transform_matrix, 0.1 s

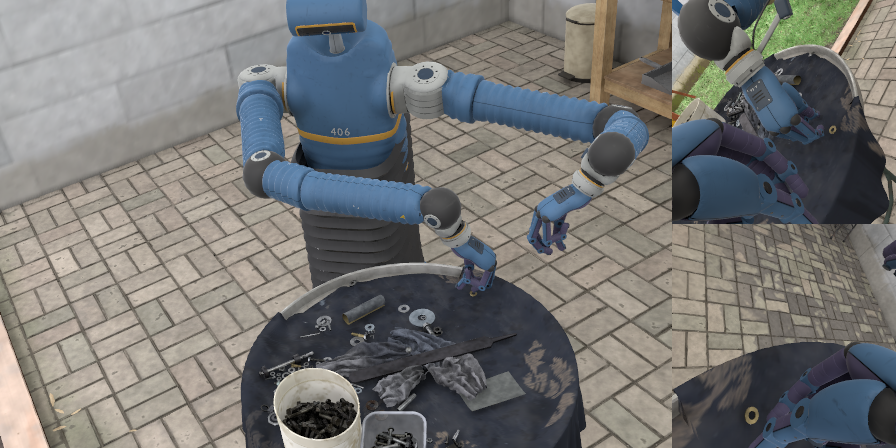R 681 435 37, -6 -24 -97, -1 97 -24, 6, tips 16 25 144, 15 58 142, 6 36 85, -9 31 71. L 665 619 150, 0 0 -100, -38 93 0, 15, tips 15 -27 144, 24 -56 142, 6 -57 142, -9 -31 71. Camera 2028 624 1191, -77 -27 -57, -25 96 -13
right matrix: -0.998 -0.011 -0.056 0.681 0.003 0.972 -0.236 0.435 0.057 -0.236 -0.970 0.037; gripper: 0.006; thumb: 0.016 0.025 0.144; index: 0.015 0.058 0.142; middle: 0.006 0.036 0.085; ring: -0.009 0.031 0.071
left matrix: -0.925 -0.379 0.004 0.665 -0.379 0.925 -0.003 0.619 -0.003 -0.005 -1.000 0.150; gripper: 0.015; thumb: 0.015 -0.027 0.144; index: 0.024 -0.056 0.142; middle: 0.006 -0.057 0.142; ring: -0.009 -0.031 0.071

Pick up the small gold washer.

right matrix: -0.991 -0.049 -0.123 0.681 -0.035 0.992 -0.120 0.437 0.128 -0.115 -0.985 0.041; gripper: 0.007; thumb: 0.015 0.025 0.144; middle: 0.007 0.035 0.085
left matrix: -0.925 -0.379 0.004 0.665 -0.379 0.925 -0.003 0.619 -0.002 -0.004 -1.000 0.150; thumb: 0.015 -0.026 0.144; index: 0.024 -0.057 0.142
